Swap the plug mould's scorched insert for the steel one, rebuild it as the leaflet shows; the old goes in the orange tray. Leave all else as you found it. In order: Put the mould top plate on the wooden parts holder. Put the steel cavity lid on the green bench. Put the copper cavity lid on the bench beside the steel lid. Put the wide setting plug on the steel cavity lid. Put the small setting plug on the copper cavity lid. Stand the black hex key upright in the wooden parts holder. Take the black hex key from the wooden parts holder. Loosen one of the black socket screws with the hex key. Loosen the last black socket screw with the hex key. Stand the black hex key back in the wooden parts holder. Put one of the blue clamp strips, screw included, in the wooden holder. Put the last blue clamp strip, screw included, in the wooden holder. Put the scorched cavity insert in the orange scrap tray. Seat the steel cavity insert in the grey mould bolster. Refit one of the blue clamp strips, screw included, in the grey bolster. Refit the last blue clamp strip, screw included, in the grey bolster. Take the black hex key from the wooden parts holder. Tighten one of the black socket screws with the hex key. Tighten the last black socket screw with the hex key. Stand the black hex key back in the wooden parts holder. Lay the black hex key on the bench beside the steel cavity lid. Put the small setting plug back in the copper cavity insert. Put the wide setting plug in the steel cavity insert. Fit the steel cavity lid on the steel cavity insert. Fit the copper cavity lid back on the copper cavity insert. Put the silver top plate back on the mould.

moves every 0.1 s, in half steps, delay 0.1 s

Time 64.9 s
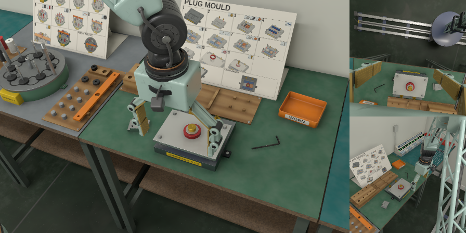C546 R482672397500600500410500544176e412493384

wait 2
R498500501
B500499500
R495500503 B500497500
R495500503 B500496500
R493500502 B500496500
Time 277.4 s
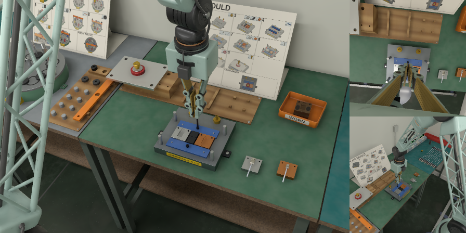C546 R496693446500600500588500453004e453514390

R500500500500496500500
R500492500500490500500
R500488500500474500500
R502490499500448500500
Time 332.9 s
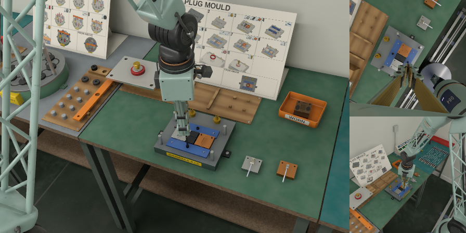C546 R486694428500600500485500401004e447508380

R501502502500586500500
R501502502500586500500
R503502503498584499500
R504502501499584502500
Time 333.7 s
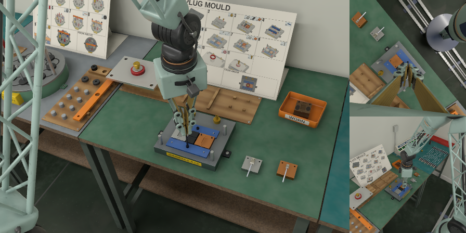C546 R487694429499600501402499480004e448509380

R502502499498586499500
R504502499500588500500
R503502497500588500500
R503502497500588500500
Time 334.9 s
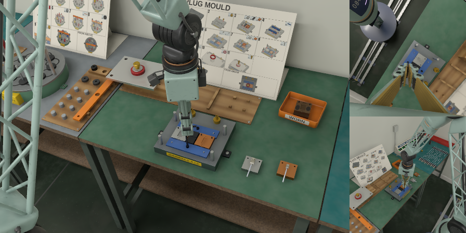C546 R488694428500600500508500600004e448509380

R499502496499584502500
R499502498498586499500
R497502497498586501500
R497502497500584500500
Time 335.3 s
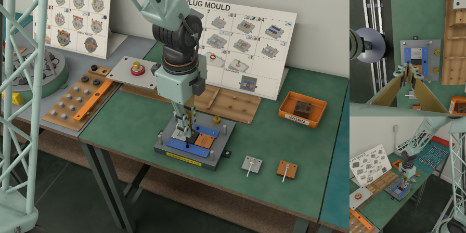C546 R488694427500600500564500577004e448509380

R497502497500584500500
R496502499500584500500
R496500499498584501500
R496502499499584502500
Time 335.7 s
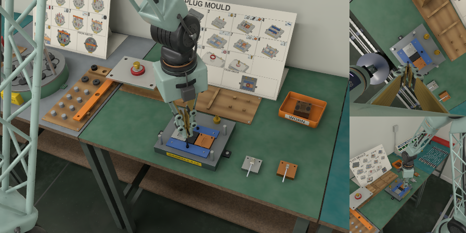C546 R488694427500600500597500526004e448508379

R496502499499584502500
R496502501500584500500
R498500501498568499500
R498500499500538500500
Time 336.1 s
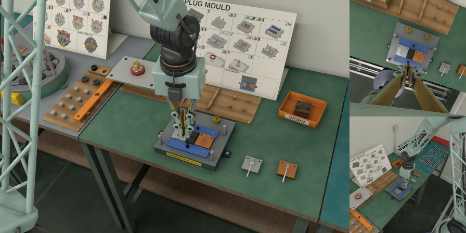C546 R487694427500600500594500466004e448508379

hold
R500500500
hold
R500498500498496501500
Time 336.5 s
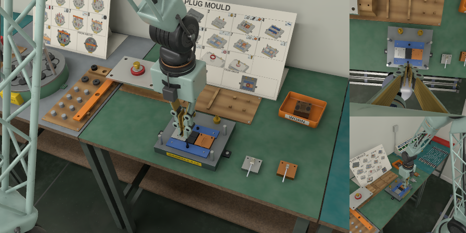C546 R487694427500600501587500451004e448508379

R500492500500490500500
R501488498500472500500
R502490499500446500500
R504496499500426500500
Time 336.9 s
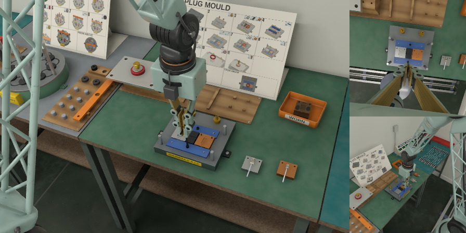C546 R487692427500600500591500459004e447508379

R504498501500418500500
R502500501500418500500
R504500501500416500500
R504500501500416500500
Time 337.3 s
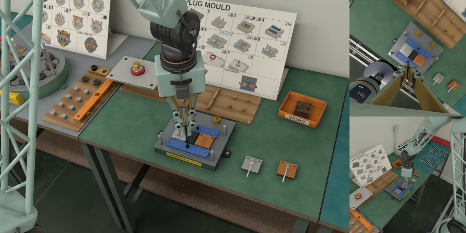C546 R487692427500600500599500514004e447508378

R504498501500414500500
R503500503500414500500
R503500503500414500500
R503500503500414500500
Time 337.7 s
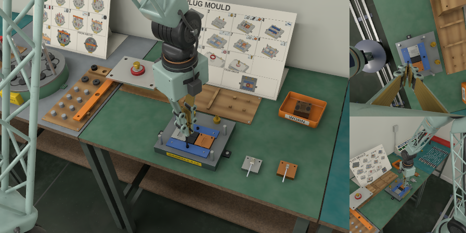C546 R488692427500600500573500568004e447508379

R501500502500414500500
R501500504500414500500
R501500504500414500500
R501500504500414500500
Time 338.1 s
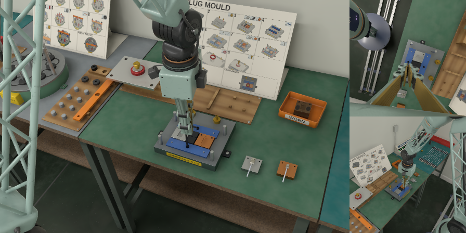C546 R488692428500600500520500598004e448508379

R499500504502414501500
R499500504502414501500
R498500501500414500500
R498500501500412500500
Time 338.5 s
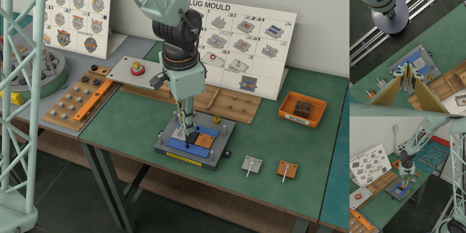C546 R488692429500600500459500591004e448508379

R497500503500412500500
R497500503500414500500
R497500503500414500500
R498500501500414500500
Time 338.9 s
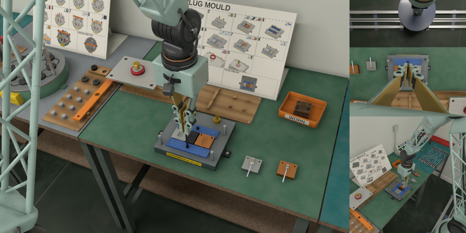C546 R488692429500600500413500550004e447508380

R498500499500414500500
R496500499500414500500
R496500499500414500500
R496500499500414500500
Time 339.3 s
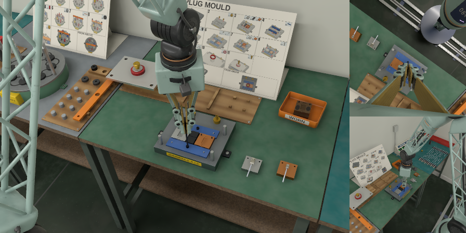C546 R487692429500600500400500490004e447508380

R496500499500414500500
R496500499500412500500
R499500498500412500500
R499500496500414500500
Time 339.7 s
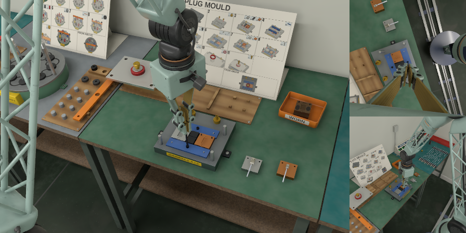C546 R486692429500600500425500434004e446508380

R499500496499416502500
R499500498500416500500
R499502498500416500500
R499504498500434500500
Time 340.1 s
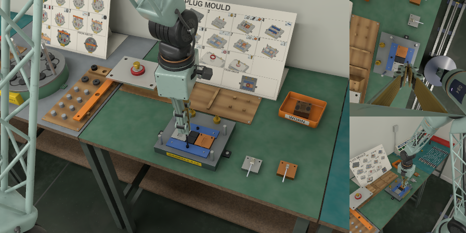C546 R486692429500600500477500403004e446508379

R499510498500466500500
R501512498
hold
R500502500500500500500
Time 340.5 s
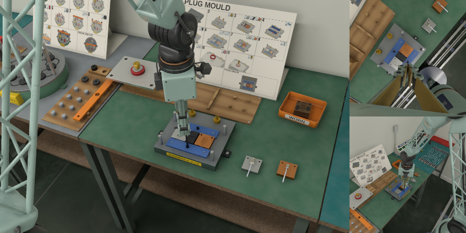C546 R486694428500600500507500400004e447508380

hold
hold
R499502502500532500500
R501500502499566502500
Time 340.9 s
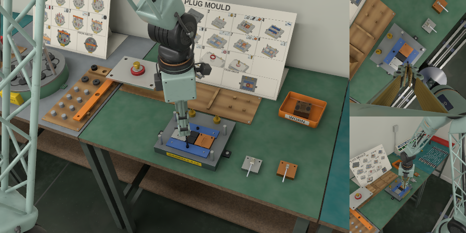C546 R486694428500600500507500400004e447508380

R501500502499584502500
R501502502500586500500
R499502502501586498500
R501500502501578498500
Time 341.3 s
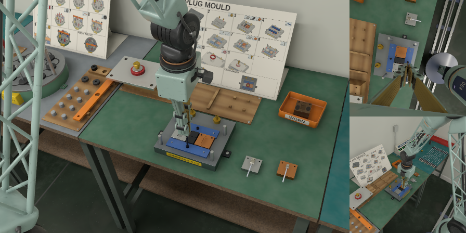C546 R486694429499600500456500410004e448509381

R502500501499558502500
R502500501499538502500
R502500501500528500500
R500500500498528499500
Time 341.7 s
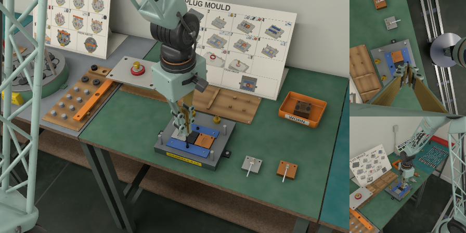C546 R487694429499600500422500438004e448509381

R500500500498528499500
R500500500500528500500
R500500500500528500500
R502500501499528502500
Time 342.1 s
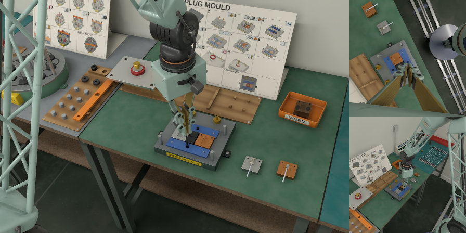C546 R487694429500600500411500454004e448509381

R502500501498542501500
R502500501500564500500
R502500499501580498500
R504500499500586500500
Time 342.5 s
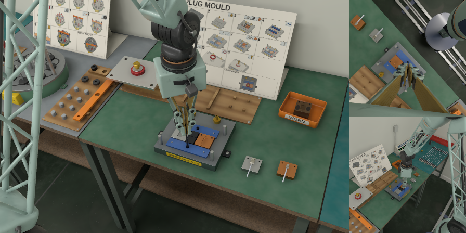C546 R487694429500600500401500485004e448509381

R504500499498586501500
R504500499498586501500
R503500497498586499500
R501500496498586499500
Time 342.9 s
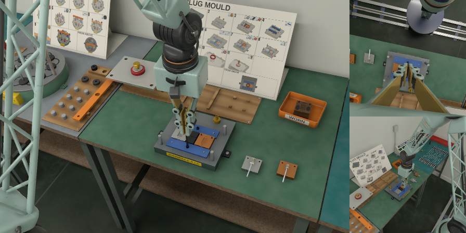C546 R488694429499600500411499545004e449509381

R501500496498588499500
R501500496498588499500
R501500496498588499500
R501500496498588499500
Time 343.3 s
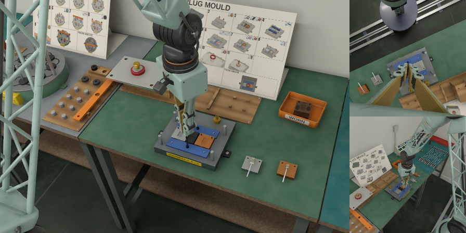C546 R488694429500600500454500589004e449509381

R501500496498586501500
R501500496498584501500
R499500496500584500500
R497500495499584498500
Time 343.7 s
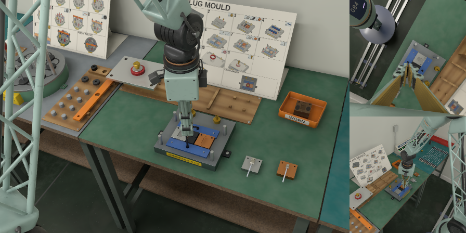C546 R489694428499600500514500599004e449509380

R497500495498584499500
R499500498498586501500
R499500498499586502500
R497500497500586500500
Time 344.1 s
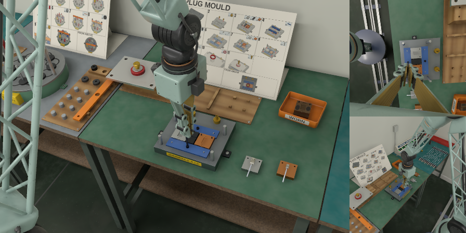C546 R488694427500600500568500574004e449509380

R497500497500572500500
R500500500500492500500
R502500501499466502500
hold
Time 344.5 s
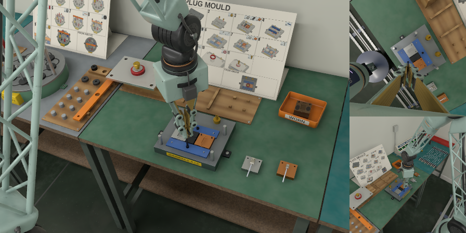C546 R488694427500600500589500545004e448509380

hold
hold
R500500500500490500500
R500498500500482500500
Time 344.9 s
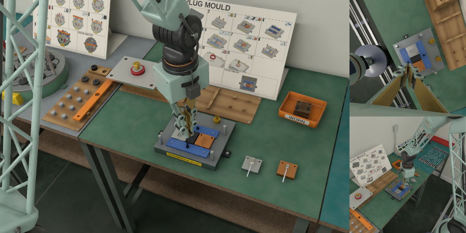C546 R488694427500600500585500553004e449509380

R498492499500486500500
R498484499
hold
hold
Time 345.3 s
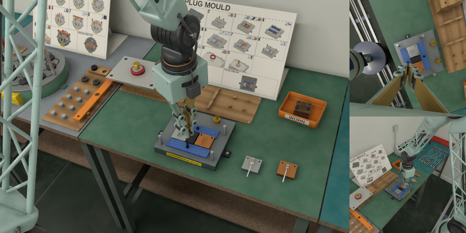C546 R488694427501600500581499559004e448508380

R498484499499520502500
R498484499500538500500
R498486499500532500500
R500500500
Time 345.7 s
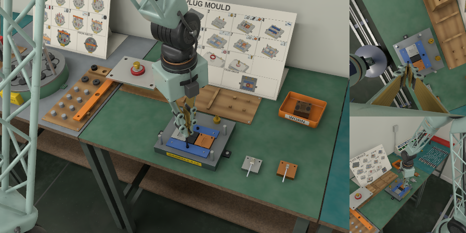C546 R488692427500600500588500548004e447508379

hold
hold
R498482508500486500500
R497466518500468500500
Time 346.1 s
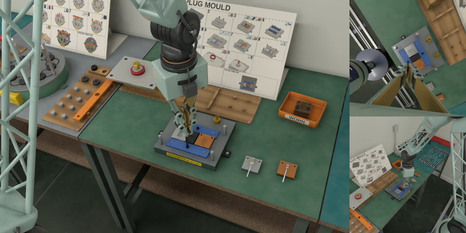C546 R488692427500600500590500543004e447508378

R490462543500450500500
R486472567500438500500
R484484583499430502500
R483488586499428502500
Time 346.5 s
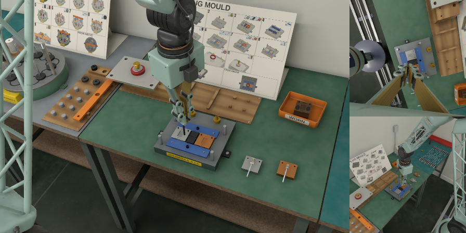C546 R486685435501600500572500569004e443506378

R482494588502428501500
R481494586504430501500
R483494586504428501500
R484494587503428503500
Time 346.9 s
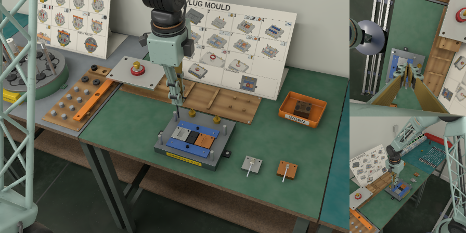C546 R482683453501600498529501596004e441510388

R483492586504428501500
R483494586504430501500
R483492586504430501500
R484494587502430501500
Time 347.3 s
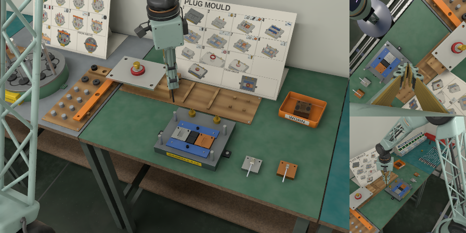C546 R478682470500600499478501597004e440514397

R483494586502430501500
R483494586504430501500
R483498585504430501500
R483504576504436501500
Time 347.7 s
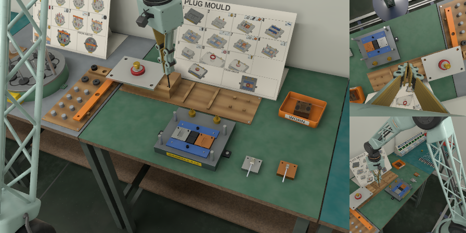C546 R475680488501600499433502574004e438519407

R488518553504452501500
R495526528504470501500
R499520510504486501500
hold
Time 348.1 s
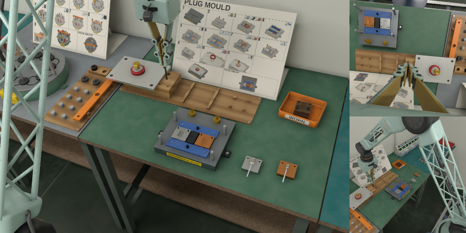C546 R472683500500600499411501546004e438524415

hold
hold
hold
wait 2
R500520500
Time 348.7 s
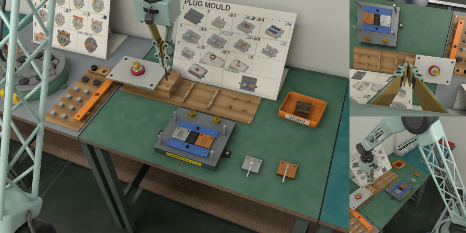C546 R472684500500600500410500544004e439524415

R500538500
R500540500
R500524500
R500512500
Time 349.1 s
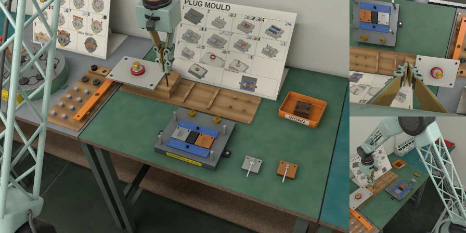C546 R472690500500600500410500544004e440527418

R500512500
R499506498
hold
hold
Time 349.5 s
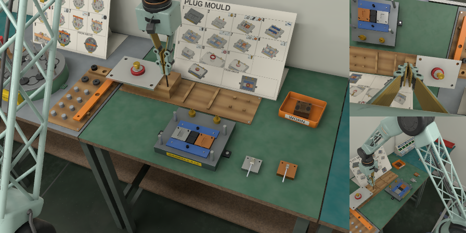C546 R472692500500600500410500544004e440528419

hold
R500508500
R500516500
R501520502496500501500
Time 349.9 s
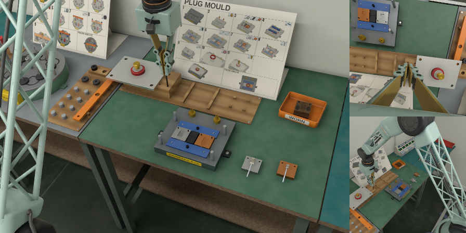C546 R472693500500600500410500544004e440528419

R503514505493500504500
R503508505493500504500
R501504502
hold
